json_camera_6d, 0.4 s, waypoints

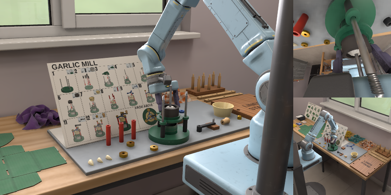R 54 35 1148, 19 98 -4, 83 -14 54, 63. Base. Camera 1252, 1 -96 -29
{"arm": {"position": [0.054, 0.035, 1.148], "rotation": [-0.521, 0.135, 0.843, 0.831, -0.145, 0.537], "gripper": 0.063}, "base": [0.000, 0.000, 0.000]}

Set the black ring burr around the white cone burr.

{"arm": {"position": [0.054, 0.036, 1.148], "rotation": [-0.521, 0.135, 0.843, 0.831, -0.146, 0.537], "gripper": 0.072}, "base": [0.000, 0.000, 0.000]}
